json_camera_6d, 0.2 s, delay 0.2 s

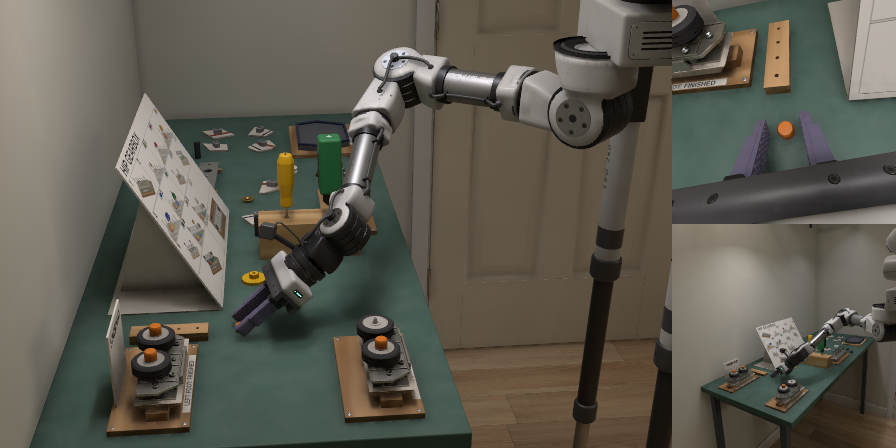R -152 157 1517, -75 66 9, -23 -39 89, 34. Base. Camera 781, -1 -91 -41
{"arm": {"position": [-0.152, 0.157, 1.517], "rotation": [-0.622, -0.642, -0.448, -0.235, -0.393, 0.889], "gripper": 0.034}, "base": [0.000, 0.000, 0.000]}

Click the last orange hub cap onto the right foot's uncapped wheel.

{"arm": {"position": [-0.152, 0.157, 1.517], "rotation": [-0.623, -0.640, -0.449, -0.236, -0.394, 0.888], "gripper": 0.000}, "base": [0.000, 0.000, 0.000]}
